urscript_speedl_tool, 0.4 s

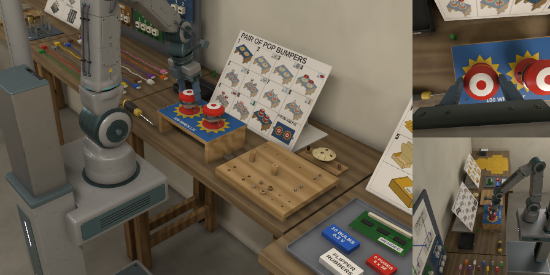R -45 701 1397, 16 98 12, 65 -1 -76, 68. Base. Camera 821, 1 53 85, 100 -1 0

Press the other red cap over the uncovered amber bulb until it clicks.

speedl(in_tool([-0.001, 0.000, 0.002, 0.02, 0.00, 0.01]), a=5)
rq_move(56)
set_base([0.000, 0.000, 0.000])
